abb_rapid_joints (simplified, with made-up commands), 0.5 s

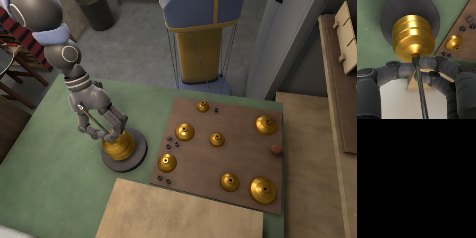R joints 129 59 -122 116 -62 -1 61, 792 -366 1084, 46 11 -88, 5 99 15, 3, tips 0 -15 159, 15 14 161, -15 6 158. Torso joints 652. Base. Camera 1039 -103 1624, -47 -7 -88, 5 99 -10
MoveAbsJ [128.9,59.5,-122.4,116.2,-62.2,-1.2,60.5], v10, fine, tool0;
g_MoveTo 3.1;
Set_thumb [0.0,-15.3,158.8];
Set_index [15.2,14.2,161.0];
Set_middle [-15.2,6.4,158.3];
Set_torso [651.8];
Set_base [0.0,0.0,0.0];

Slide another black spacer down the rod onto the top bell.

MoveAbsJ [128.8,59.5,-122.4,116.2,-62.1,-1.3,60.4], v10, fine, tool0;
g_MoveTo 13.9;
Set_thumb [0.0,-21.4,158.8];
Set_index [15.2,20.3,161.1];
Set_middle [-15.2,12.3,158.2];
